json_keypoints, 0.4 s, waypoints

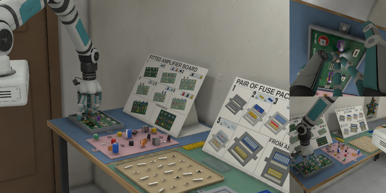R 411 507 34, 0 0 -100, 94 -34 0, 7, tips 0 -11 146, 89 -29 145, 6 9 147, -7 9 147, -89 -29 145. Base. Camera 214 -1444 650, 21 94 -27, 98 -22 0
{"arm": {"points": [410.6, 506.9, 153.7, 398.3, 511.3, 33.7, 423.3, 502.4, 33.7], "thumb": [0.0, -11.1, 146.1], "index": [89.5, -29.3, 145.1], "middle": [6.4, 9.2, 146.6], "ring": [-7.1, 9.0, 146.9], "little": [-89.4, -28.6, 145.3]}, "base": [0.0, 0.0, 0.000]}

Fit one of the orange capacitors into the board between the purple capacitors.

{"arm": {"points": [410.0, 506.3, 151.4, 396.3, 511.1, 31.4, 423.9, 501.2, 31.4], "thumb": [0.0, -12.6, 145.4], "index": [89.7, -29.3, 144.8], "middle": [6.2, 10.2, 146.5], "ring": [-7.1, 10.0, 146.9], "little": [-89.9, -29.2, 144.6]}, "base": [-0.1, 0.1, 0.000]}
